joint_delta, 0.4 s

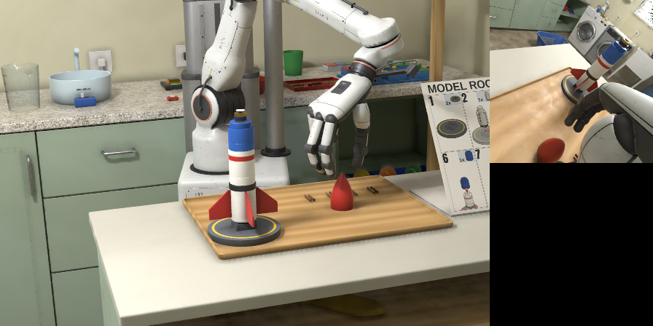R joints -47 15 98 -65 94 85, 511 290 106, 0 1 -100, 57 -82 -1, 64, tips 21 23 177, 33 109 178, 9 109 178, -14 57 94, -30 55 84. Torso joints 368. Base. Camera 2207 110 602, -96 -2 -28, -1 100 -3

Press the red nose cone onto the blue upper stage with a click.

R501507515507477522501t500500500i500499500m500500500r500500500l500500500 B500500500
